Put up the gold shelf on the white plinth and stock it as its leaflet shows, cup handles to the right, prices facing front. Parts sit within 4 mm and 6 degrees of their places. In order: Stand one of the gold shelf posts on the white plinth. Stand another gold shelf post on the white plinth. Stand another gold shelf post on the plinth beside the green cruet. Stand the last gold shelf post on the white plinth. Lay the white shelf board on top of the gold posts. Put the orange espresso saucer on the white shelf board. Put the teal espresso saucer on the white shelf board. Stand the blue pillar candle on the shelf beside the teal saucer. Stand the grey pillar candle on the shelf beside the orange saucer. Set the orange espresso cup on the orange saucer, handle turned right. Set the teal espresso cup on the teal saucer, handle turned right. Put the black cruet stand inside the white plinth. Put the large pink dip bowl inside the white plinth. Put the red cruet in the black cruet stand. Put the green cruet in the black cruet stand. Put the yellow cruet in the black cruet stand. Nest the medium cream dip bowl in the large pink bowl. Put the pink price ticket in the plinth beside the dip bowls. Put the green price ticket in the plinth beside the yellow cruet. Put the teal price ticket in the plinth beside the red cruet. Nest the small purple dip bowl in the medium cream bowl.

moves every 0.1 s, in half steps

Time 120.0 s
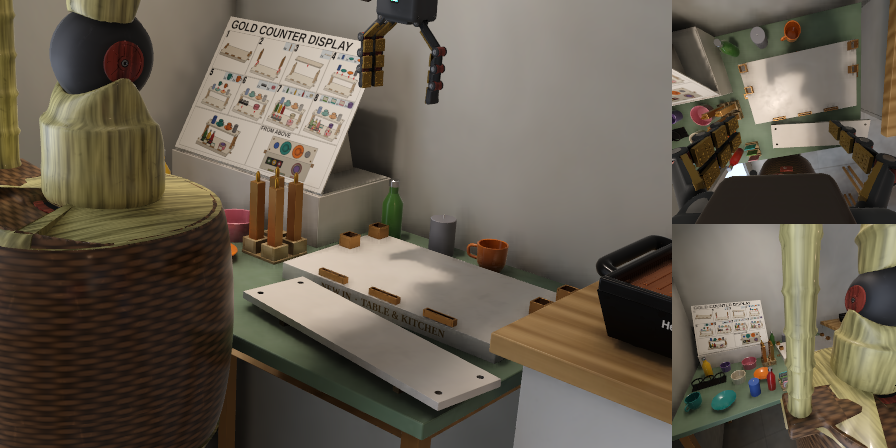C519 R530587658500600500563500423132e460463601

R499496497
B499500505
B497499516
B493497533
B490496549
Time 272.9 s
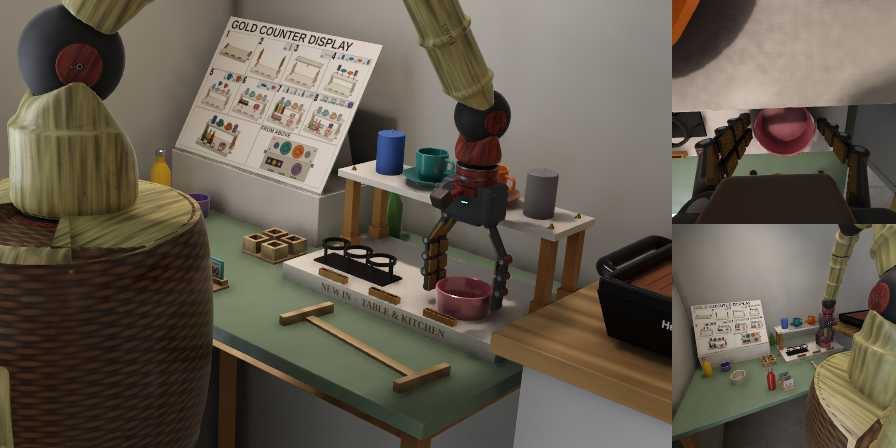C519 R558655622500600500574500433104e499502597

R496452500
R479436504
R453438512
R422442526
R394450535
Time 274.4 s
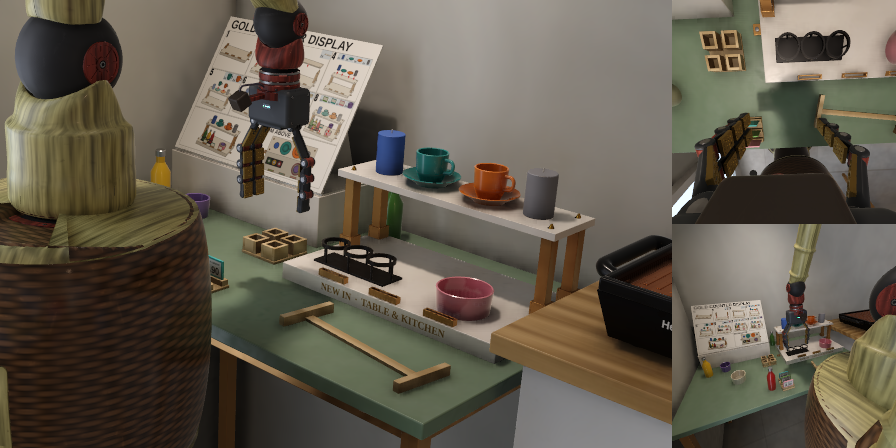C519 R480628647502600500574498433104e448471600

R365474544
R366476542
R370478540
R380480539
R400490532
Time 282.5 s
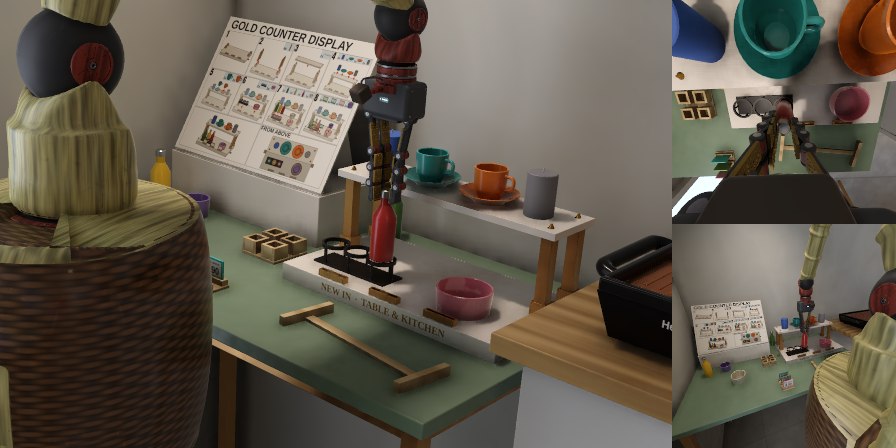C519 R527625650500600500574500433019e470479604

R498528499
R498528499
R497526498
R497520498
R497510498
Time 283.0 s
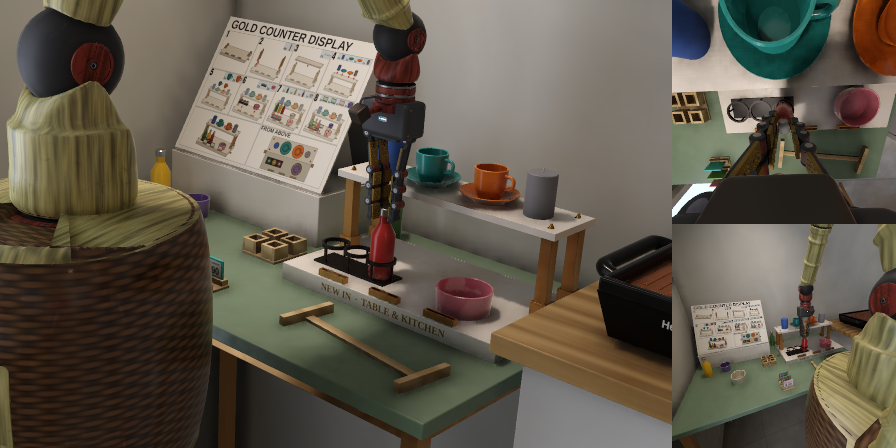C519 R527632650500600500574500433019e474483607

hold
hold
R498500499500500500519
hold
hold
R497500498
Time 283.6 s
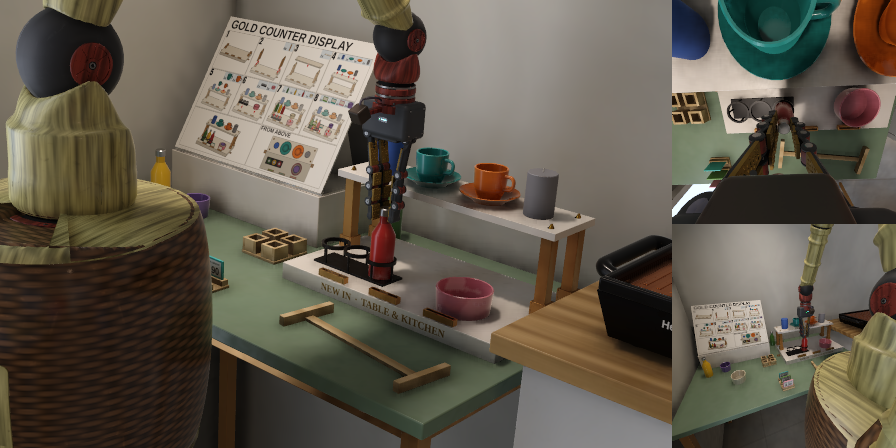C519 R527632650500600500574500433021e474484607

hold
hold
hold
hold
hold
hold
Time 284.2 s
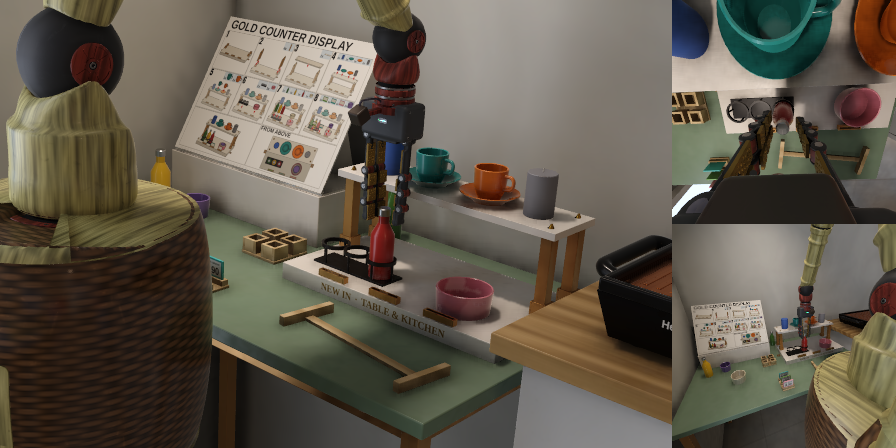C519 R527632650500600500574500433038e474483607

R498474499
R497448501
R500420504
R497408512
R503396534
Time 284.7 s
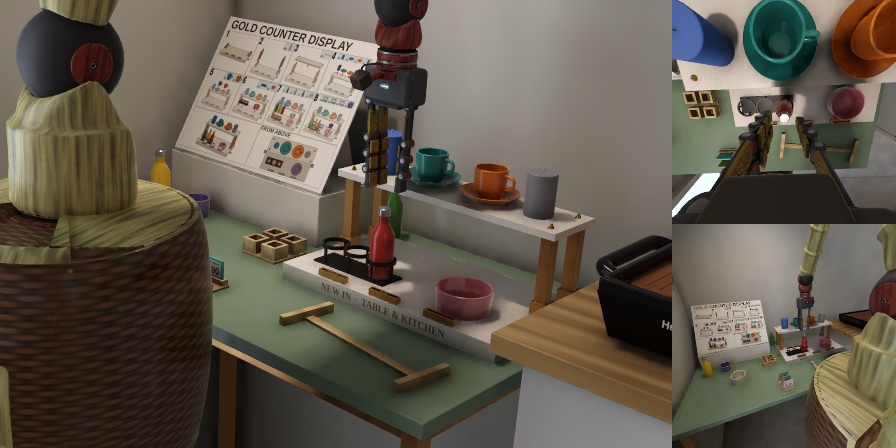C519 R527616652500600500574500433038e468477603

R507396560
R511408592
R511430615
R514456631
R514474638
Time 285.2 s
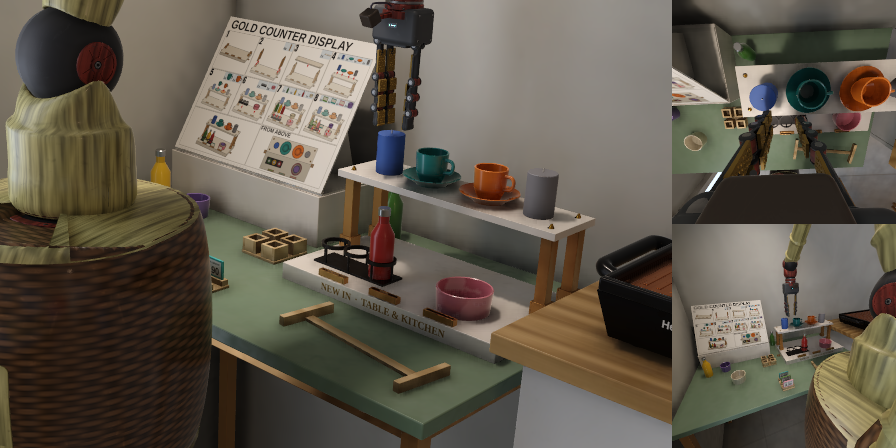C519 R530598678500600499574500433038e466476610

R514492638
R514504634
R512522625
R511538615
R509562596
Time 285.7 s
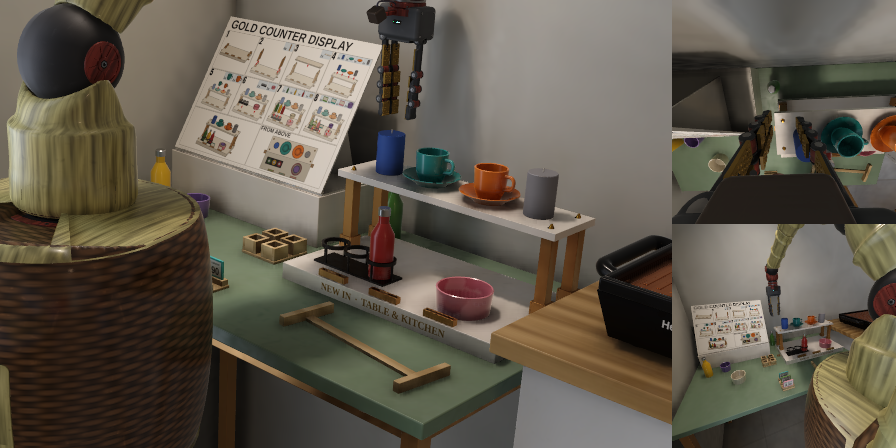C519 R533602709500600499574500433038e473493632

R508578577
R505588551
R502586529
R501570510
R500548500
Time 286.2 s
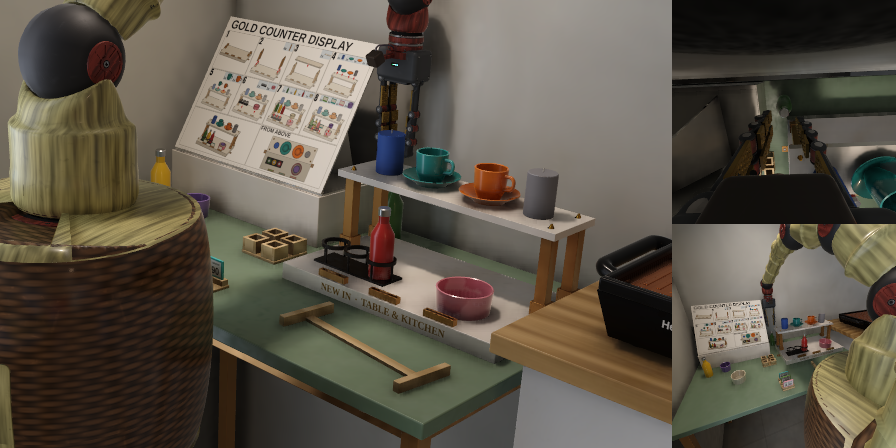C519 R535624722500600499574500433038e478511643

R499522497
hold
hold
hold
R499498497
hold
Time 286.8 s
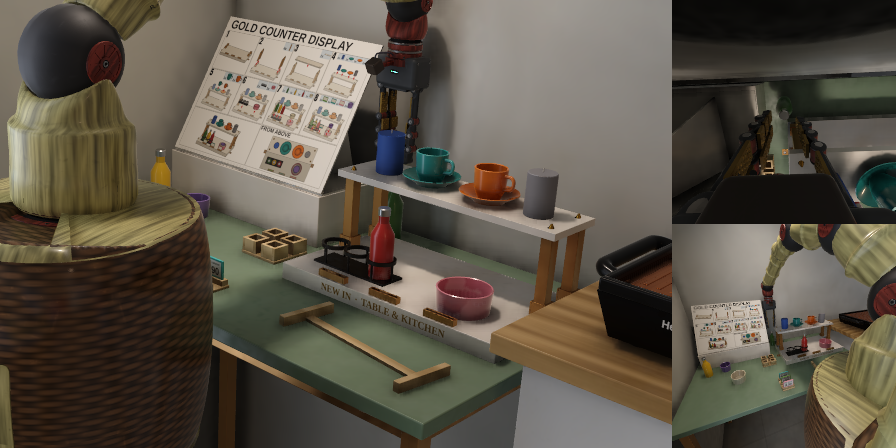C519 R535626721500600500574500433038e478512643

R500498496
hold
hold
hold
R498516496
R498538496
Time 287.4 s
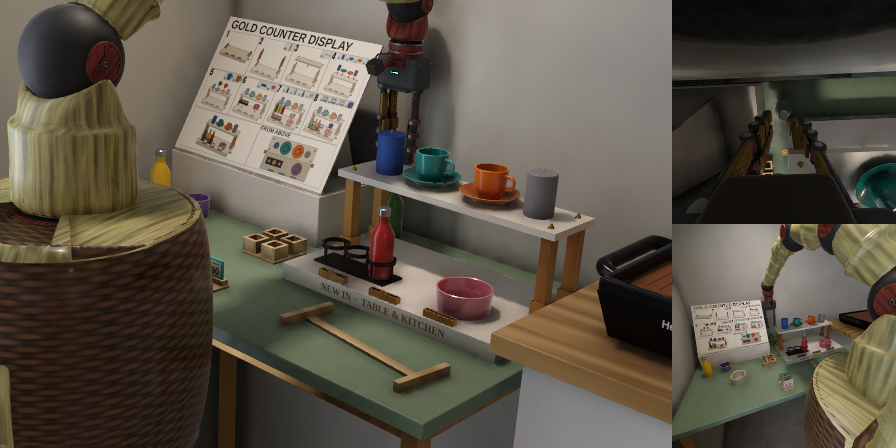C519 R535627721500600500574500433038e479512643

R498552496
R501546498
R499540497
R498532496
R497516498
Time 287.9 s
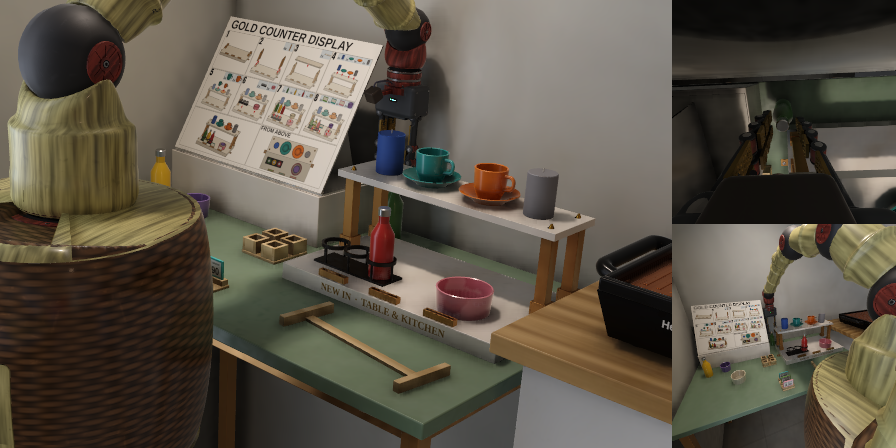C519 R535639721500600500574500433038e480519645

hold
hold
R499496497
R499498497500500500476
hold
hold
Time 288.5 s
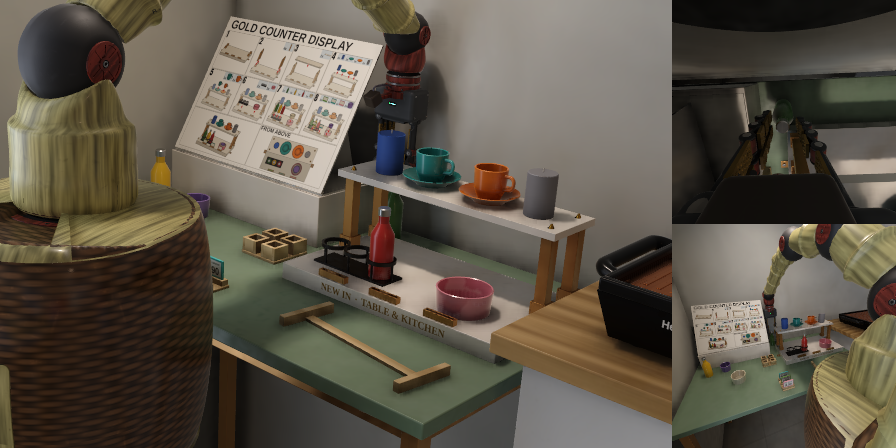C519 R535640721500600500574500433038e480520646

hold
hold
hold
hold
hold
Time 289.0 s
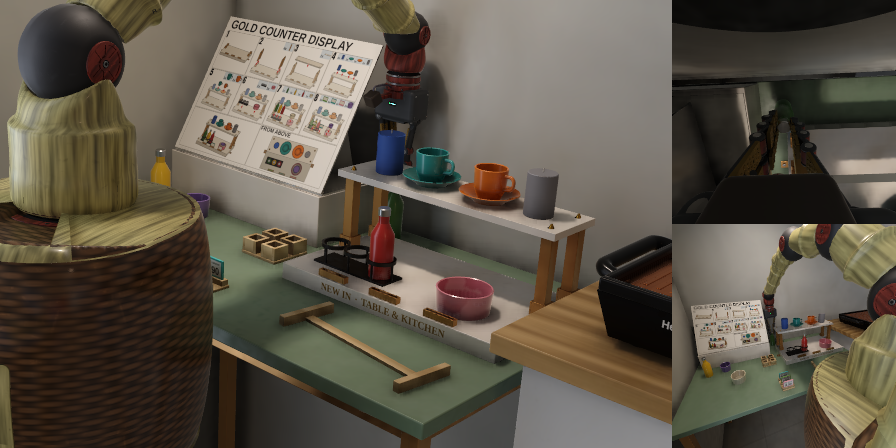C519 R535640721500600500574500433019e480520646

hold
hold
R498476499
R498450499
R500418500
R499398497
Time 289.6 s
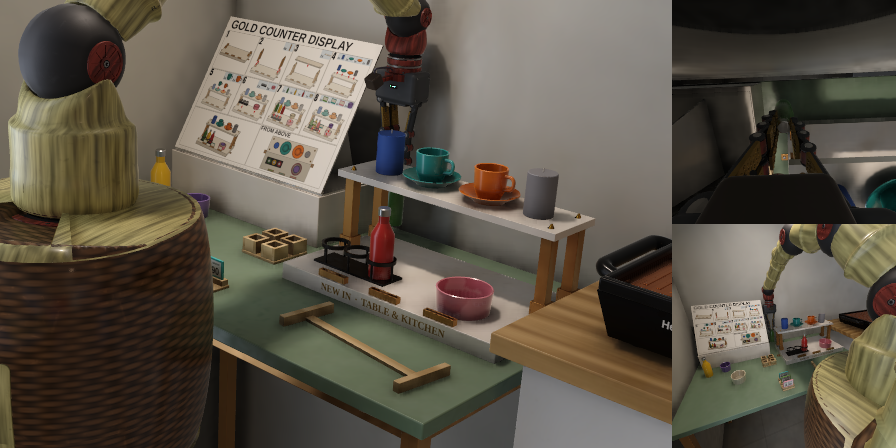C519 R535630721500600500574500433019e479515644

R499378497
R498366499
R497360498
R495360497
R484364491
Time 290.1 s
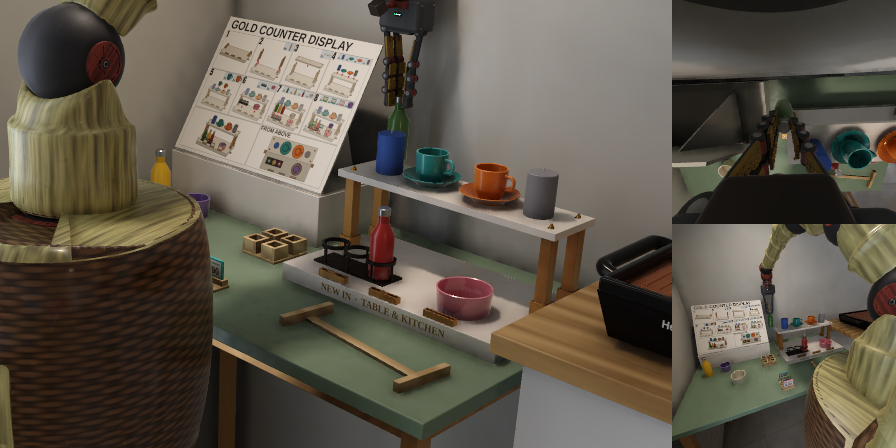C519 R534600720500600500574500433019e475500638

R472376484
R455404474
R441436466
R422474454
R410500445
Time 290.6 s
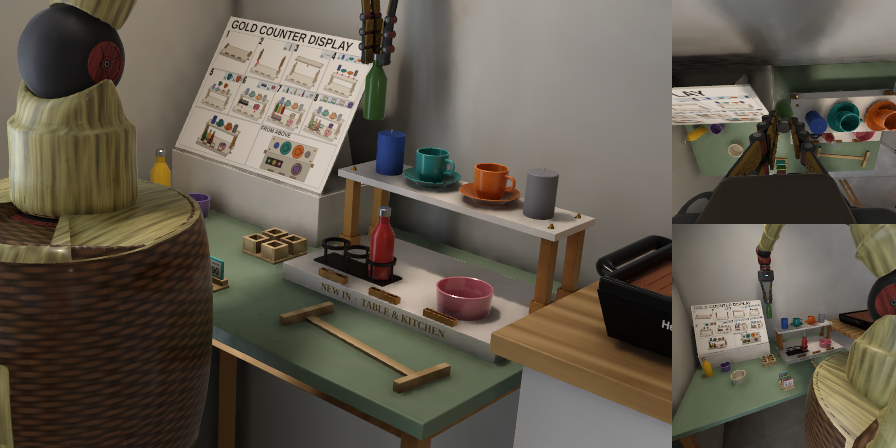C519 R520580712501600500574500433019e464484628

R410520424
R420528407
R446534387
R473534375
R497542375
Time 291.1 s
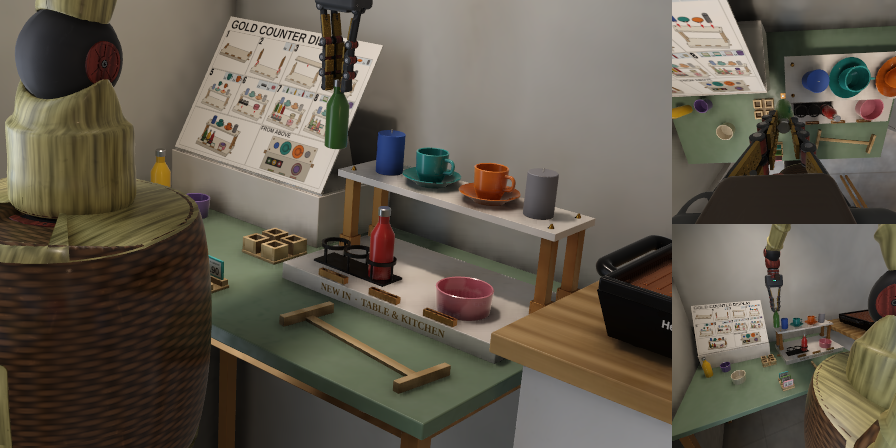C519 R506589686500600501574500433019e453470611

R509552387
R510570411
R509584433
R504590458
R502584478
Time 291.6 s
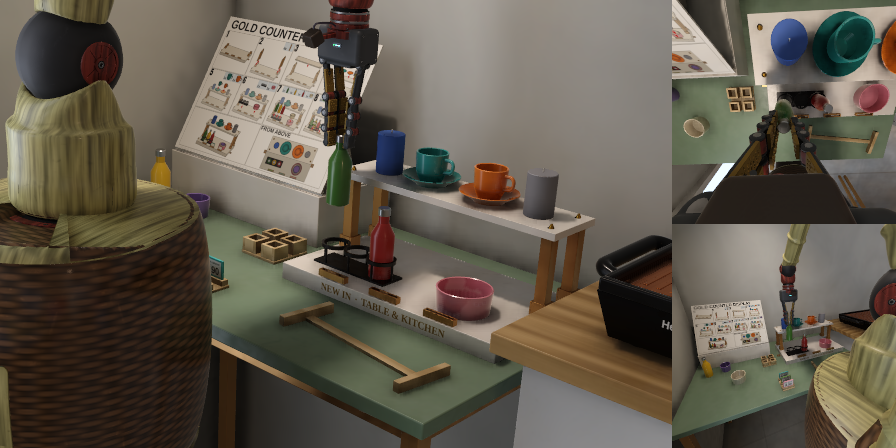C519 R508609668500600500574500433019e456472606

R500562488
R499540495
R498516496501500498500
hold
hold
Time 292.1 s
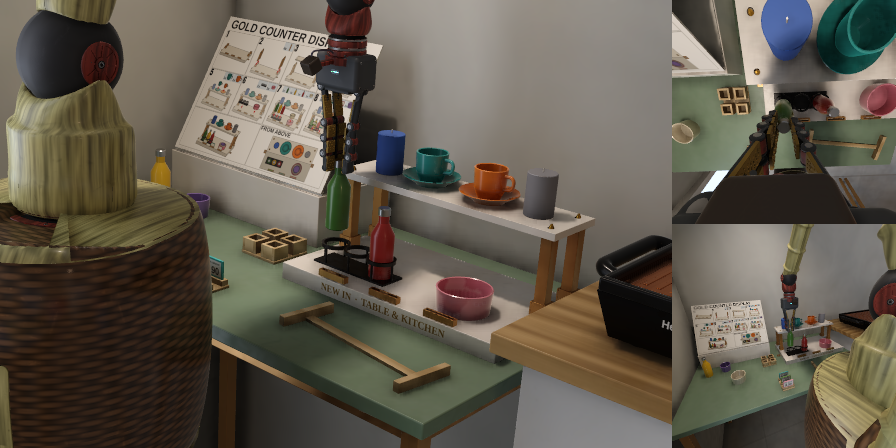C519 R508617667500600500574500433019e459475609

hold
hold
hold
R500496500
hold
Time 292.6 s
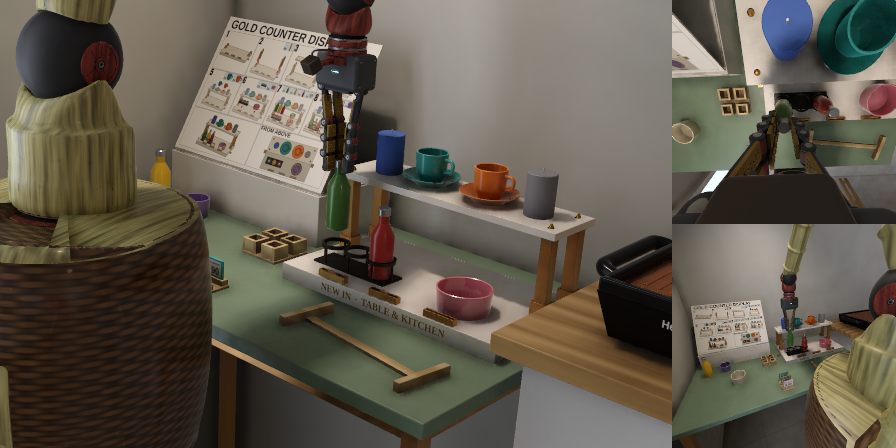C519 R508617667500600500574500433019e459475609

hold
R498496499
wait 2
R499510497
R499522495
R499528495
R498522496
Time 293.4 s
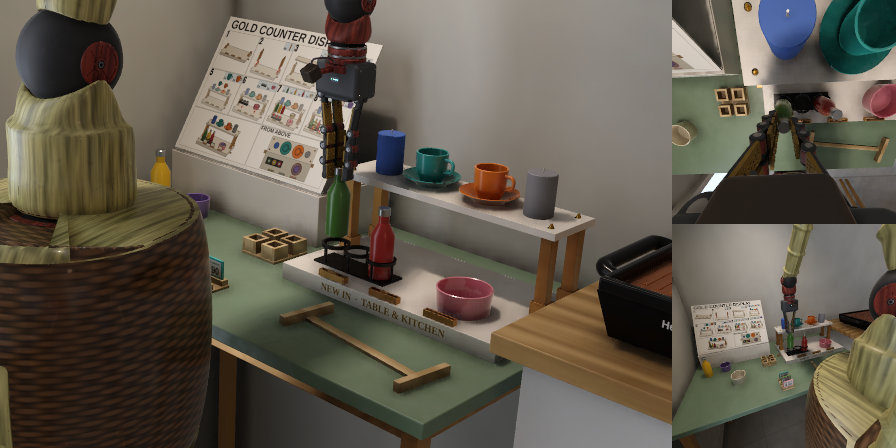C519 R508621667500600500574500433019e460477610

R499522497
R499524497
R499528497
R498528499
R498526499
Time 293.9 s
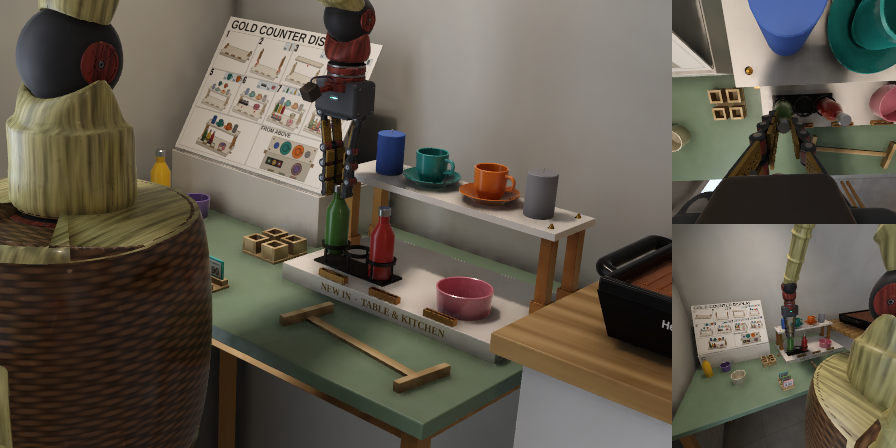C519 R508629667500600500574500433019e463481614

R498522499
R499512497
hold
hold
hold
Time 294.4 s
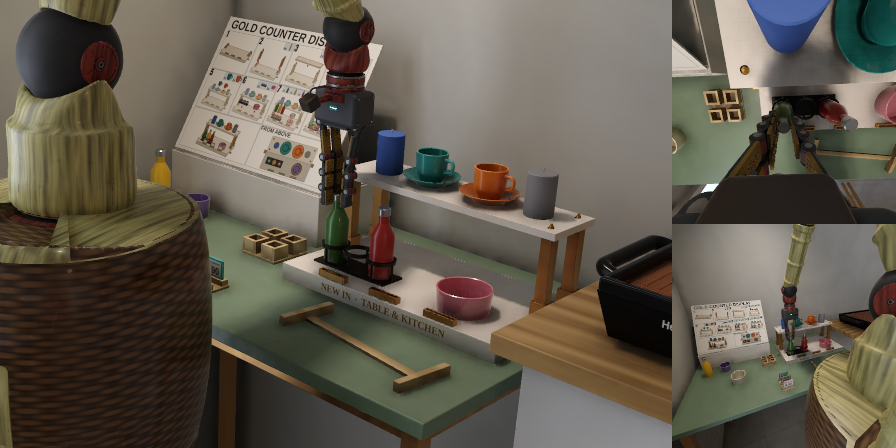C519 R508632667500600500574500433019e464483615

R498498499500500500519
hold
hold
hold
hold
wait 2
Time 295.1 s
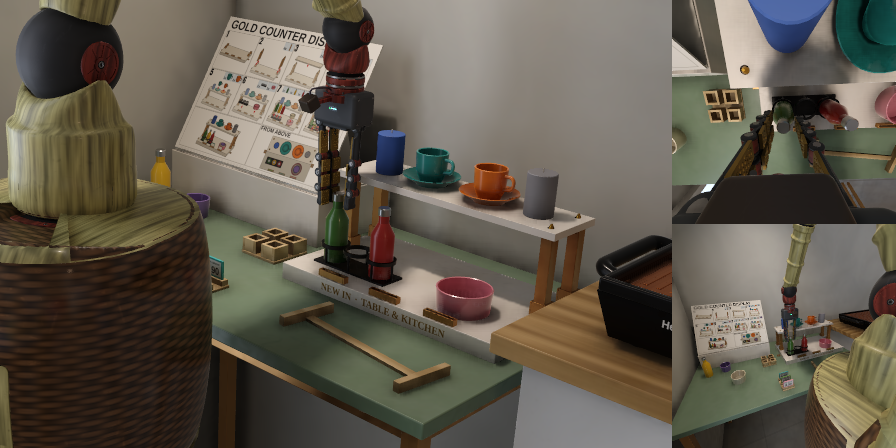C519 R508632667500600500574500433038e464483615

hold
hold
hold
R499474497
R498452499
R489438507
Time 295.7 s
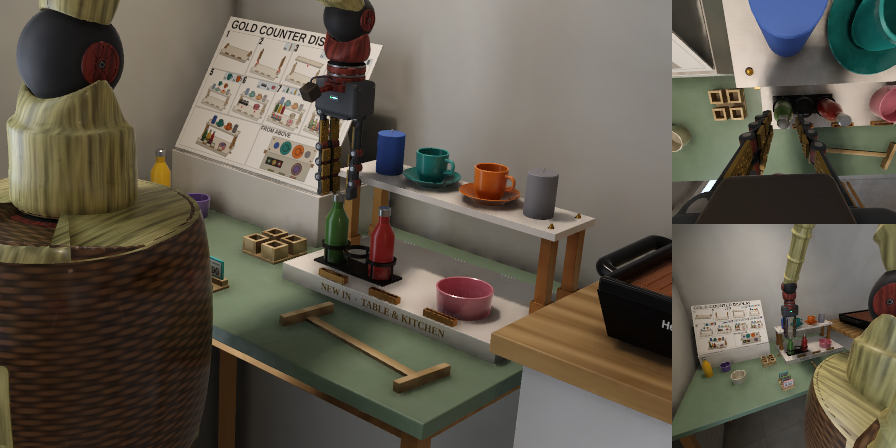C519 R508626667501600500574500433038e462480613

R474444520
R451454548
R429464570
R410478586
R400488595
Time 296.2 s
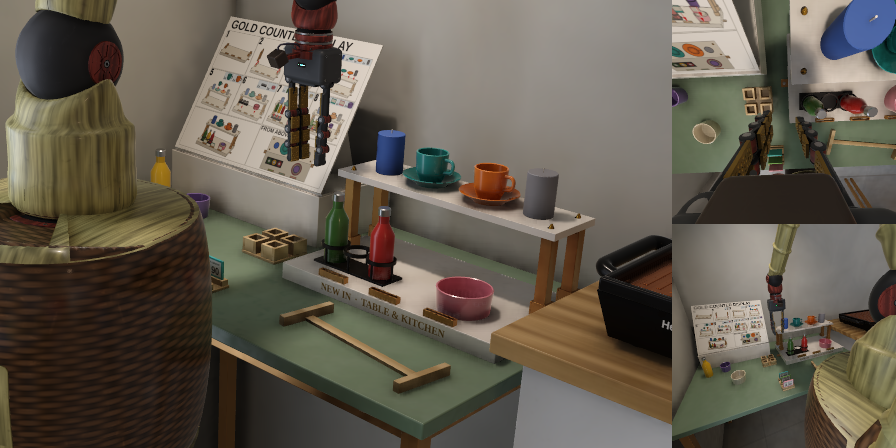C519 R492617683501600500574499433038e453476615

R398494598
R398496598
R399496596
R399496596
R399496596
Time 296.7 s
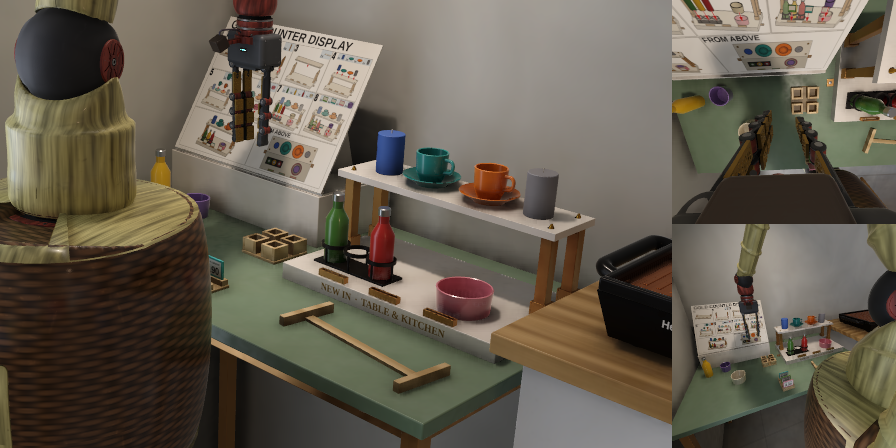C519 R465617708501600499574499433038e442481628

R401498597
R401498597
R401496597
R399496596
R401498597
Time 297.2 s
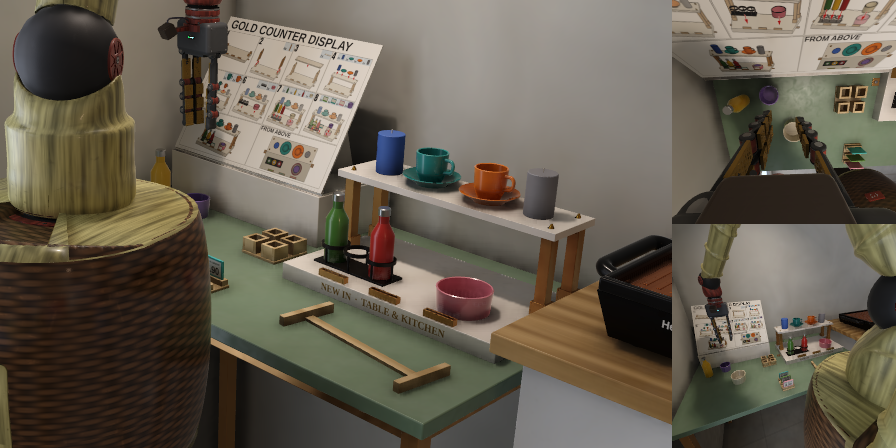C519 R441617731501600499574499433038e431490643

R403502594
R411508589
R426518575
R444530555
R469536528
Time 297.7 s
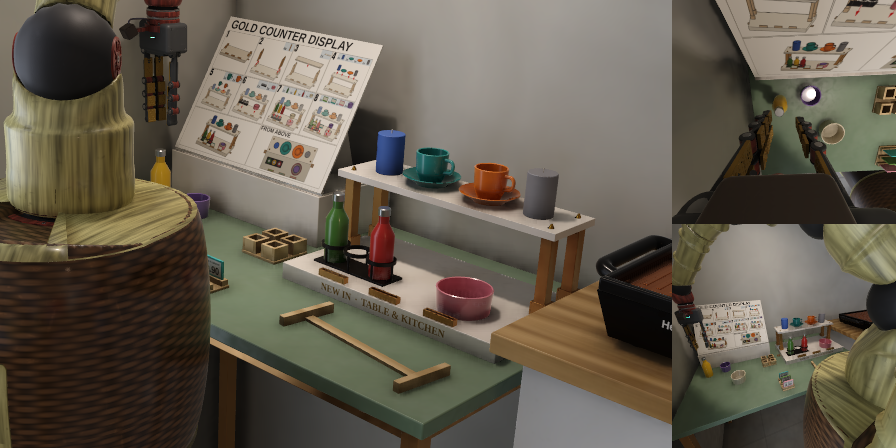C519 R419622753501600499574499433038e421505657

R489532510
R500518500
R502504497
hold
hold
hold
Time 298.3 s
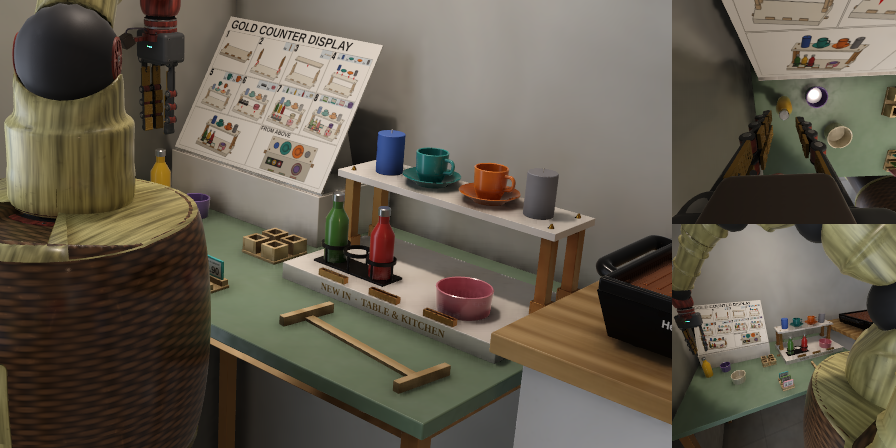C519 R418626753500600500574500433038e420508659

hold
R502496497
R503496495
hold
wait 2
R502516497
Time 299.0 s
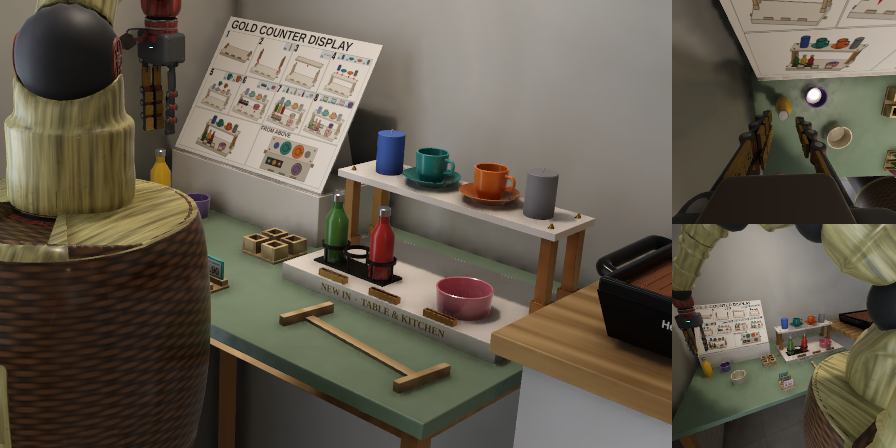C519 R418626753500600500574500433038e420508659

R502536497
R503552495
R501548498
R500542496
R500532496
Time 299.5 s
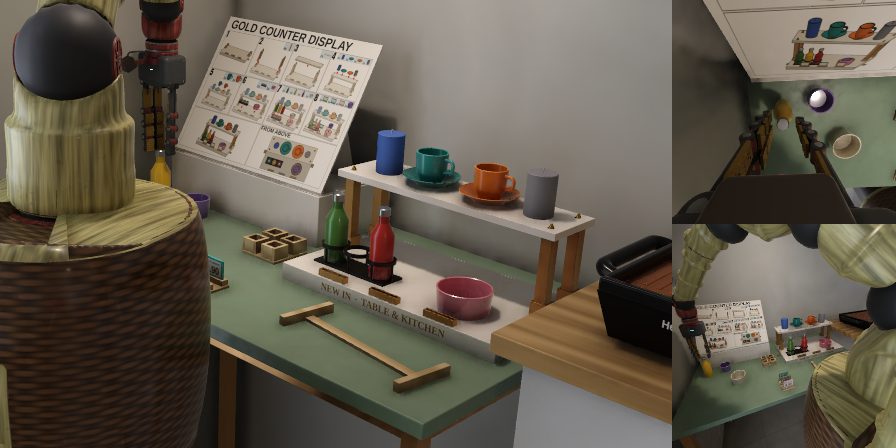C519 R419638753500600500574500433038e420514662

R500516496
hold
hold
hold
hold
R501496498500500500476
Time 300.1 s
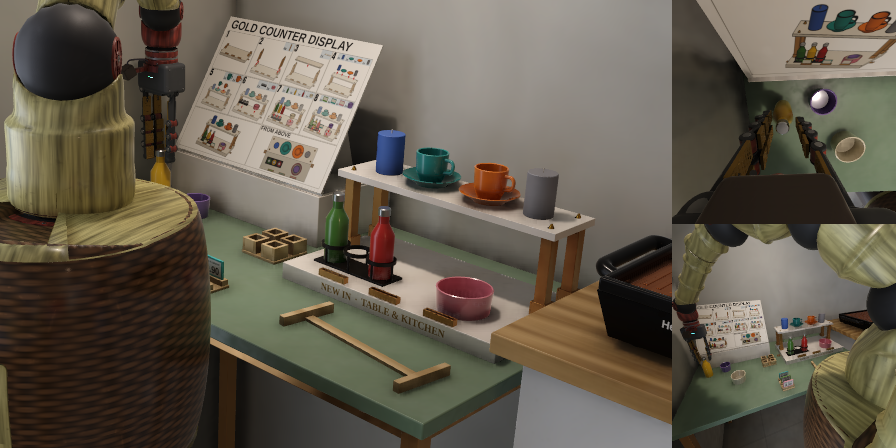C519 R419640753500600500574500433038e420515662

hold
hold
hold
hold
hold
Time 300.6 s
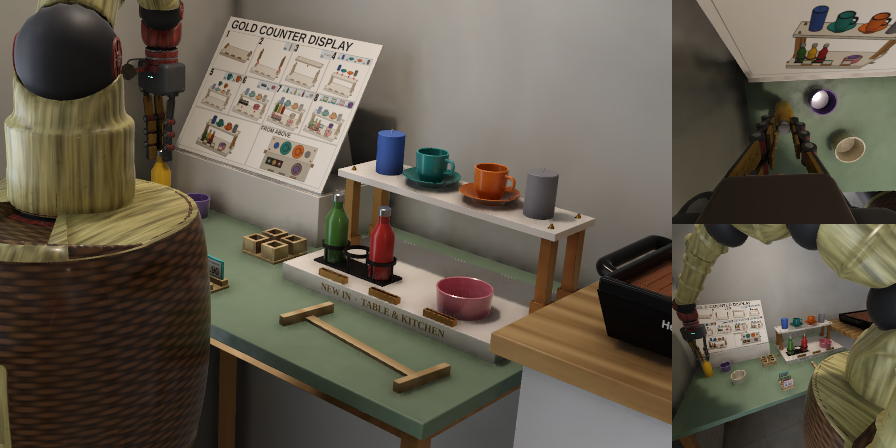C519 R419640753500600500574500433020e420516663

hold
hold
hold
hold
R502474497
R507450492500502500500
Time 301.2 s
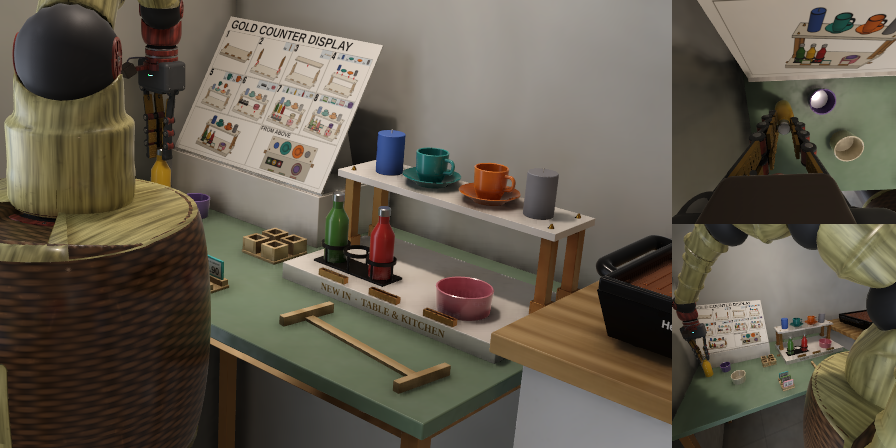C519 R419638753500600500574500433019e420515662

R523430476502508501500
R543428454500514500500
R568432428499520502500
R587438414499526502500
R596450403497528501500
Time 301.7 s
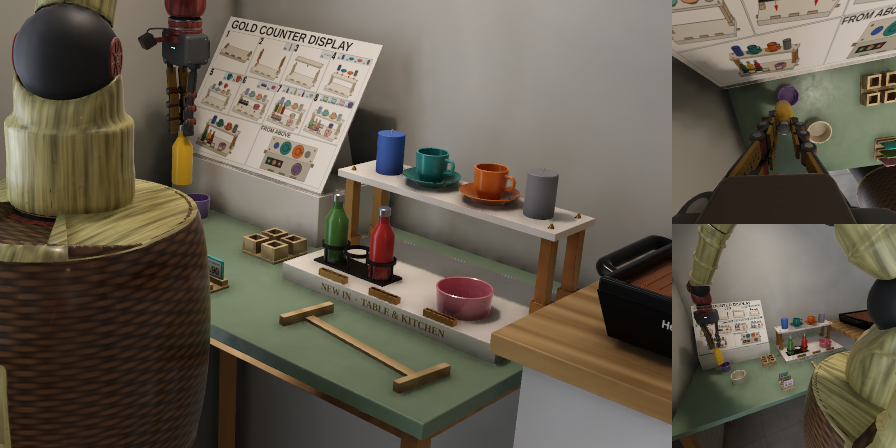C519 R432623741499600501564501424019e427497650

R599454403498530499500
R597456402497530498500
R597456402498530499500
R597456402498530499500
R600456401498530499500
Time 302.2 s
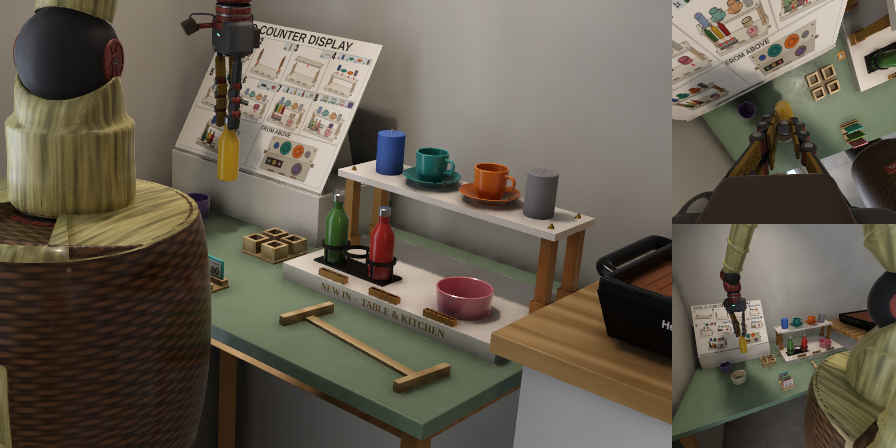C519 R459612714500600501540501408019e437482632

R600456401498530499500
R600456401498530499500
R599456403498530499500
R601456404497530498500
R602456402497530498500
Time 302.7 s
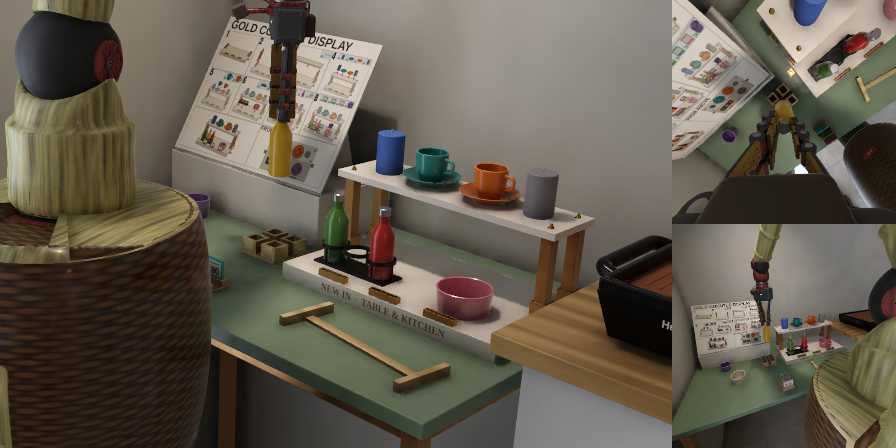C519 R484601690500600501514501401019e445472614

R600456401498530499500
R600458401498532499500
R598462404498530499500
R590478414498526499500
R577504424498524499500
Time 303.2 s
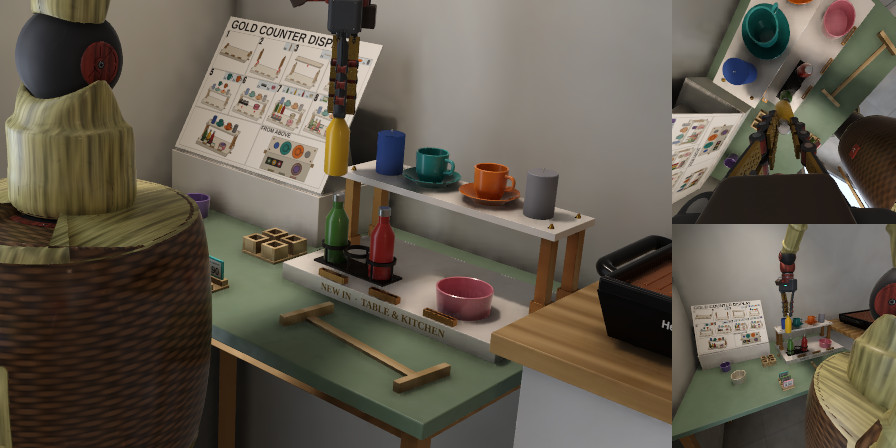C519 R508594666499600501489501401019e451467600

R560538440498520499500
R545566455498514499500
R529584471498508499500
R515586483
R505570491499502497500
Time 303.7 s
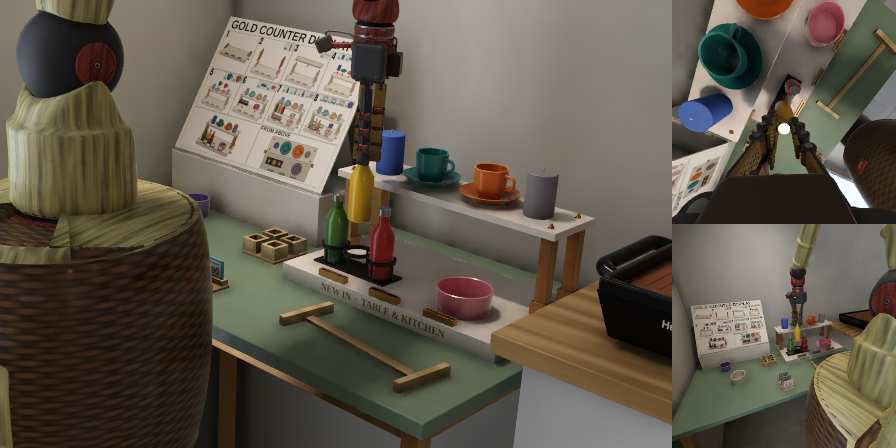C519 R518613658499600500480500402019e461473603

R500546496
R497520498
hold
hold
hold
